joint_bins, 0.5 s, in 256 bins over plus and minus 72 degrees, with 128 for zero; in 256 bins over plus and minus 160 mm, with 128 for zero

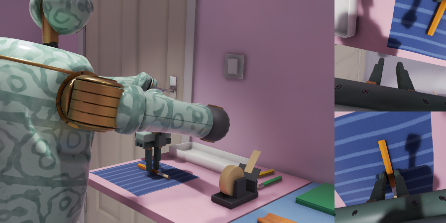R joints 91 13 -86 99 115 -113 33, 463 1 23, 0 0 -100, 100 -1 0, 20. L joints 95 34 -82 96 121 -115 11, 542 152 61, 0 1 -100, -100 -1 0, 28. Torso joints 215. Base. Camera -295 -891 414, 66 73 -18, 74 -67 3

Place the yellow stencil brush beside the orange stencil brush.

143 133 129 131 140 129 153 52 128 128 128 128 128 128 128 65 128 128 128 128
